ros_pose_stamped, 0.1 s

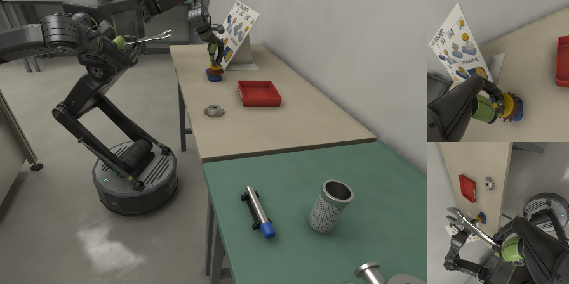R 329 -277 1103, -4 99 15, 31 15 -94, 1, tips 14 38 124, 24 54 126, 7 55 126, -10 43 55, -22 42 50. L 456 132 931, 0 -1 -100, -35 -94 1, 12, tips 15 -33 124, 24 -59 126, 6 -60 125, -10 -43 56, -22 -42 51. Base. Camera 793 -919 1325, -23 75 -61, 94 33 4
right_pose: {position: {x: 0.3293, y: -0.2771, z: 1.1031}, orientation: {x: -0.642, y: -0.117, z: -0.106, w: 0.751}}
right_gripper: {position: 0.0011}
right_thumb: {thumb_x: 0.0145, thumb_y: 0.0380, thumb_z: 0.1245}
right_index: {index_x: 0.0236, index_y: 0.0536, index_z: 0.1260}
right_middle: {middle_x: 0.0065, middle_y: 0.0546, middle_z: 0.1259}
right_ring: {ring_x: -0.0098, ring_y: 0.0432, ring_z: 0.0555}
right_little: {little_x: -0.0218, little_y: 0.0416, little_z: 0.0504}
left_pose: {position: {x: 0.4563, y: 0.1320, z: 0.9307}, orientation: {x: 0.984, y: -0.178, z: 0.002, w: 0.003}}
left_gripper: {position: 0.0123}
left_thumb: {thumb_x: 0.0149, thumb_y: -0.0326, thumb_z: 0.1241}
left_index: {index_x: 0.0239, index_y: -0.0593, index_z: 0.1257}
left_middle: {middle_x: 0.0058, middle_y: -0.0604, middle_z: 0.1252}
left_ring: {ring_x: -0.0101, ring_y: -0.0429, ring_z: 0.0557}
left_little: {little_x: -0.0219, little_y: -0.0416, little_z: 0.0508}
base: {forward: 0.0000, left: 0.0000, turn_left: 0.000}

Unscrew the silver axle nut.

right_pose: {position: {x: 0.3296, y: -0.2771, z: 1.1034}, orientation: {x: -0.642, y: -0.118, z: -0.107, w: 0.750}}
right_gripper: {position: 0.0000}
right_thumb: {thumb_x: 0.0161, thumb_y: 0.0500, thumb_z: 0.1205}
right_index: {index_x: 0.0213, index_y: 0.0428, index_z: 0.1221}
right_middle: {middle_x: 0.0062, middle_y: 0.0510, middle_z: 0.1243}
right_ring: {ring_x: -0.0103, ring_y: 0.0428, ring_z: 0.0558}
right_little: {little_x: -0.0215, little_y: 0.0416, little_z: 0.0509}
left_pose: {position: {x: 0.4560, y: 0.1314, z: 0.9299}, orientation: {x: 0.983, y: -0.182, z: -0.002, w: 0.005}}
left_gripper: {position: 0.0001}
left_thumb: {thumb_x: 0.0169, thumb_y: -0.0426, thumb_z: 0.1221}
left_index: {index_x: 0.0225, index_y: -0.0524, index_z: 0.1235}
left_middle: {middle_x: 0.0063, middle_y: -0.0537, middle_z: 0.1227}
left_ring: {ring_x: -0.0102, ring_y: -0.0432, ring_z: 0.0555}
left_little: {little_x: -0.0213, little_y: -0.0408, little_z: 0.0513}
base: {forward: 0.0001, left: -0.0001, turn_left: 0.000}
